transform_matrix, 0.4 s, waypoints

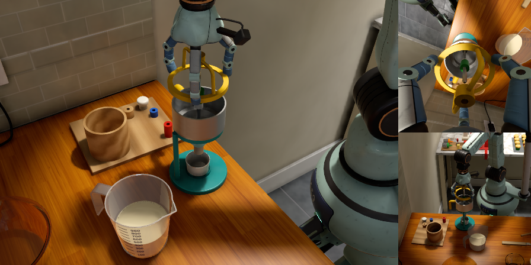R 362 -23 268, -1 0 -100, 93 36 -1, 109, tips 0 -62 147, 55 30 146, -55 30 147. Base. Camera 410 620 713, -6 -74 -67, -100 7 0
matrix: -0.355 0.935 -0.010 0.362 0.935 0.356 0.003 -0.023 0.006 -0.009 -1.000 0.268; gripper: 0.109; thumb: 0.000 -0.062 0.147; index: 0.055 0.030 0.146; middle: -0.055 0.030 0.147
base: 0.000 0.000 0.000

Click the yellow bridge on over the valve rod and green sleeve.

matrix: -0.347 0.938 -0.010 0.360 0.938 0.347 0.003 -0.022 0.006 -0.009 -1.000 0.235; gripper: 0.094; thumb: 0.000 -0.024 0.142; index: 0.001 0.002 0.131; middle: -0.003 0.001 0.131
